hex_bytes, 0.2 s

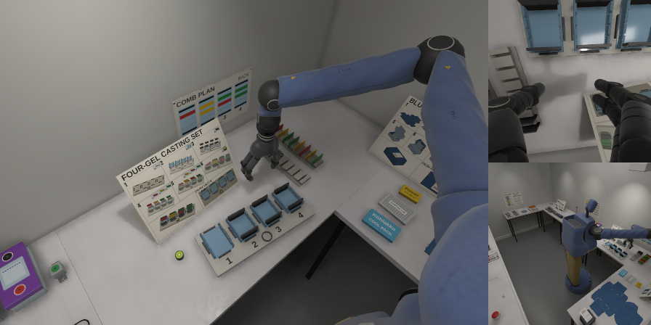R 111 878 700, 0 100 -2, -88 -1 -47, 89, tips 0 -57 176, 15 54 178, -15 55 178. Base. Camera 1001, 4 77 64, 100 -5 0

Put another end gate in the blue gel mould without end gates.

6086577FA7FD8037C86A5800800800800800800800800800800800800
